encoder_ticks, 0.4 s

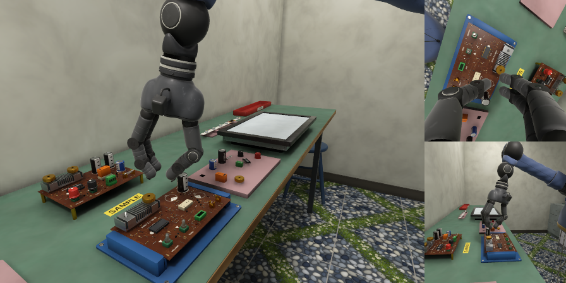R joints 116 4 -102 107 -69 10 162, 652 220 116, 19 11 -98, 82 52 22, 15, tips 0 -20 176, 15 17 177, -15 19 177. Torso joints 524. Camera 279 473 311, 66 -69 -31, -73 -69 -1
3372,2093,885,3265,1266,2158,3896,15,0,-20,176,15,17,177,-15,19,177,524

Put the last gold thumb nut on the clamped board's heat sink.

3393,2213,854,3460,1336,1946,3507,31,0,-28,177,15,27,178,-15,26,178,524
